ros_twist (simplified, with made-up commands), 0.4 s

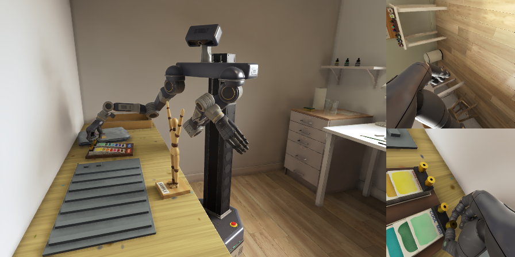R 483 -508 48, -1 0 -100, 100 3 -1, 1, tips 17 35 106, 19 60 108, 6 43 67, -10 40 60, -21 40 54. L 199 341 186, -70 29 -65, -58 -76 29, 96, tips 15 12 123, 21 -106 124, 4 -106 125, -13 -107 122, -28 -104 102. Base. Camera 1057 882 533, -70 -66 -27, -69 72 1

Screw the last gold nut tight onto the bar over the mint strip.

right_twist: {linear: {x: -0.001, y: 0.003, z: 0.001}, angular: {x: -0.02, y: 0.02, z: -1.80}}
right_gripper: {position: 0.000}
right_thumb: {thumb_x: 0.000, thumb_y: -0.011, thumb_z: 0.006}
right_index: {index_x: -0.002, index_y: 0.010, index_z: 0.007}
right_middle: {middle_x: 0.000, middle_y: 0.001, middle_z: -0.006}
right_ring: {ring_x: 0.000, ring_y: 0.003, ring_z: -0.002}
right_little: {little_x: -0.002, little_y: 0.001, little_z: -0.007}
left_twist: {linear: {x: 0.000, y: 0.000, z: 0.000}, angular: {x: 0.00, y: 0.00, z: 0.00}}
left_gripper: {position: 0.096}
left_thumb: {thumb_x: 0.000, thumb_y: 0.000, thumb_z: 0.000}
left_index: {index_x: 0.000, index_y: 0.000, index_z: 0.000}
left_middle: {middle_x: 0.000, middle_y: 0.000, middle_z: 0.000}
left_ring: {ring_x: 0.000, ring_y: 0.000, ring_z: 0.000}
left_little: {little_x: 0.000, little_y: 0.000, little_z: 0.000}
cmd_vel: {linear: {x: 0.000, y: 0.000}, angular: {z: 0.000}}
